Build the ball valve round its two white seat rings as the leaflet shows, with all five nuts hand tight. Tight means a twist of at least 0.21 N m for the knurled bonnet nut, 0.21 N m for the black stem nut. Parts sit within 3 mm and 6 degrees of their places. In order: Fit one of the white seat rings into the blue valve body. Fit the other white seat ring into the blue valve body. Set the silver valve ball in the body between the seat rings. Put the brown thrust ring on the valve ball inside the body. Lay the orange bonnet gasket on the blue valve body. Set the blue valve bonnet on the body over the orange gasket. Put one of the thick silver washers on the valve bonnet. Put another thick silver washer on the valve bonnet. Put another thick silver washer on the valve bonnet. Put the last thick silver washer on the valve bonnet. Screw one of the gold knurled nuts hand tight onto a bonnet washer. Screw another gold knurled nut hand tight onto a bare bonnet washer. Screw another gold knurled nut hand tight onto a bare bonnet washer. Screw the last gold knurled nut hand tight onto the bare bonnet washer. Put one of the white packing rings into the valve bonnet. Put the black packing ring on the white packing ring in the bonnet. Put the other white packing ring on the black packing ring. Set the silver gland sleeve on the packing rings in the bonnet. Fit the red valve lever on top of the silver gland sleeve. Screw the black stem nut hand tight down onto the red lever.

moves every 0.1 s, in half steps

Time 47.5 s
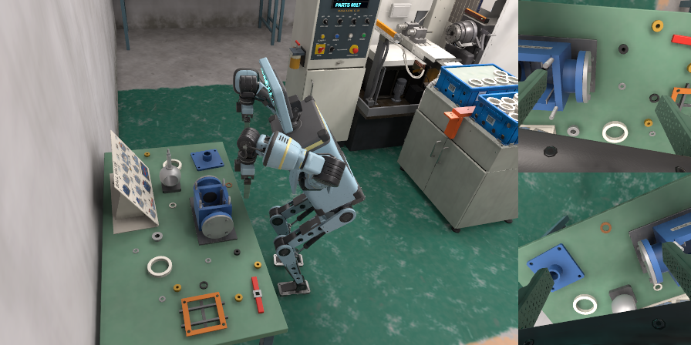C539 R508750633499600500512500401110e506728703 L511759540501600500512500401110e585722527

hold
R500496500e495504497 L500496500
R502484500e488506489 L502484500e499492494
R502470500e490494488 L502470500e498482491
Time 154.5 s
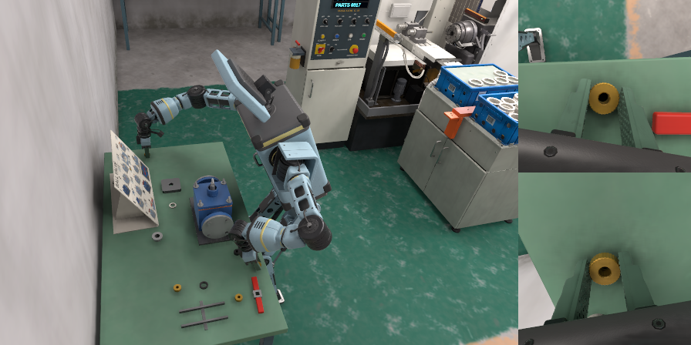C539 R378838683500600500528500404028e444763717 L531838509541591501502500400028e572753481

L499474502499496502500
L496448507499492502500
L485438522499482504500
L470438541499470504500
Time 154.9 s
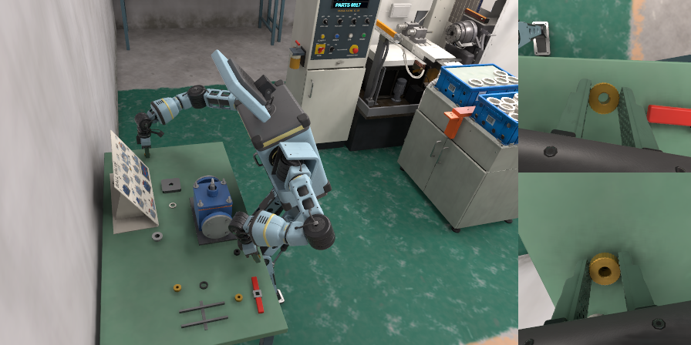C539 R378838683500600500528500404028e444763717 L529827512538592504513499401028e576753481

L460440553499466504500
L456444560501466503500
L455448561501466503500
L456448560501468503500
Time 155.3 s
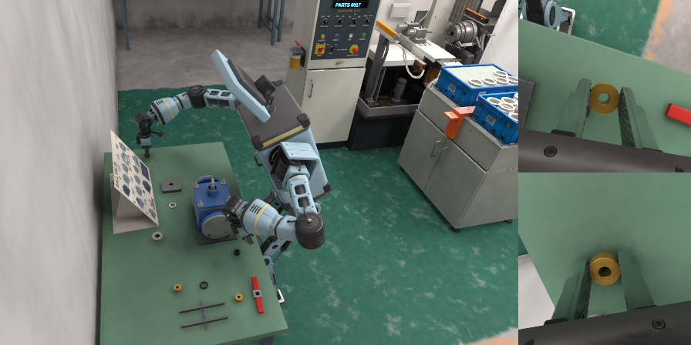C539 R378838683500600500528500404028e444763717 L519815525534593513538499407028e568751480

L456446560501466503500
L455446561502466501500
L456446560503466499500
L456446560503466499500
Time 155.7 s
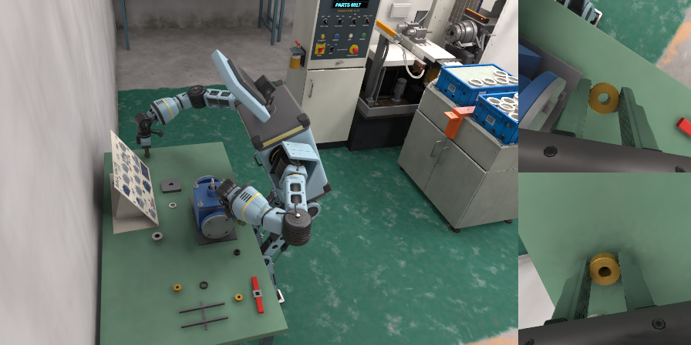C539 R378838683500600500528500404028e444763717 L510804537529593520558500418028e556746479

L456448560504466499500
L454448559504466499500e446468506
L454446559505466497500e443464509
L456446560503468497500e446464512
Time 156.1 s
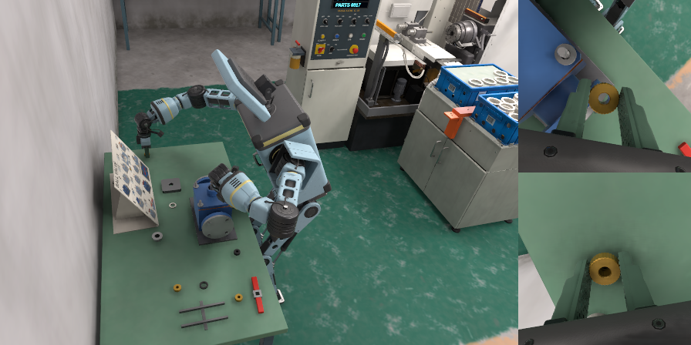C539 R378838683500600500528500404028e444763717 L499791552523592530579500438028e543739480

L462450555503470497500e452472512
L467458546505474497500e462474513
L479476527505484497500
hold
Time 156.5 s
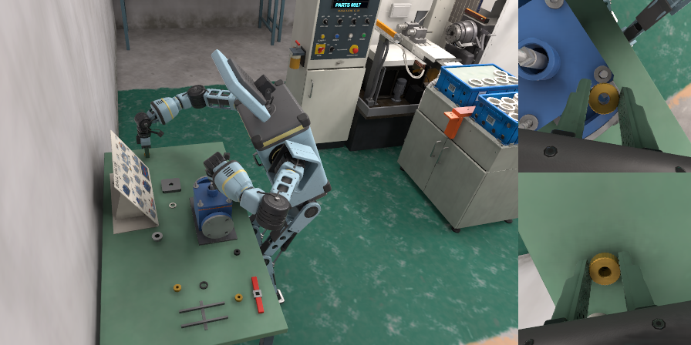C539 R378838683500600500528500404028e444763717 L493783560520591536587500452028e535733483

hold
hold
L507514511
L512528521
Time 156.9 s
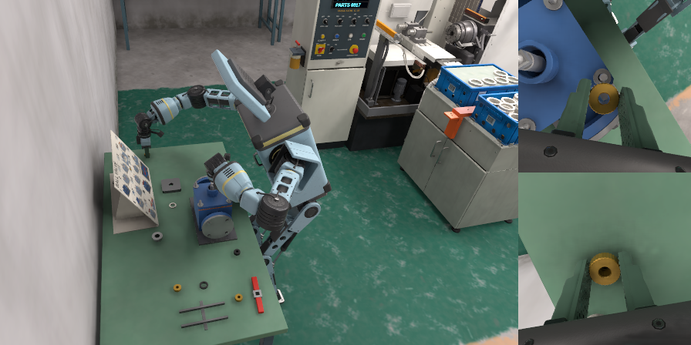C539 R378838683500600500528500404028e444763717 L494786562520591536587500451028e534734483

L514532523
L512528521
L508516513
L503506505
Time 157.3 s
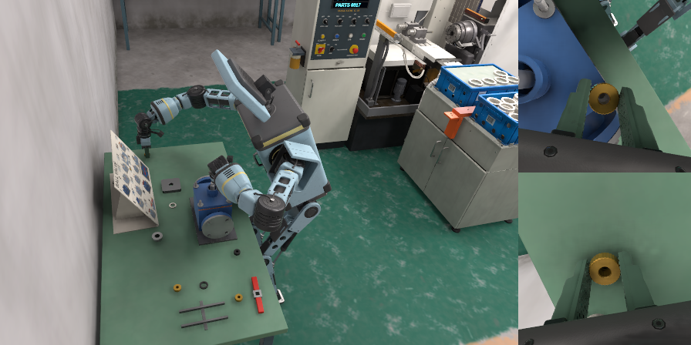C539 R378838683500600500528500404028e444763717 L497791565520591536587500451028e532736483

hold
hold
hold
L500504500
L500508500
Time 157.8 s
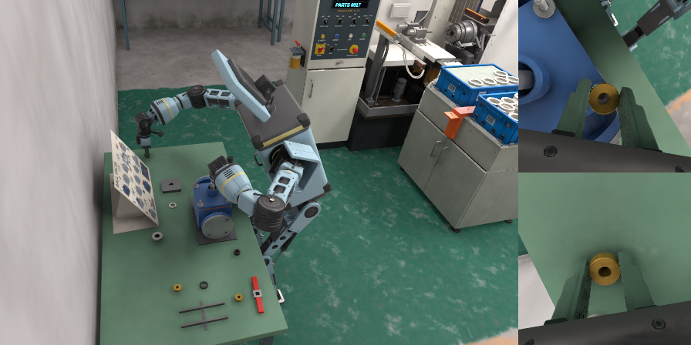C539 R378838683500600500528500404028e444763717 L496791565520591536587500451028e532736483

L500512500
L500512500
L501510498
L501510498
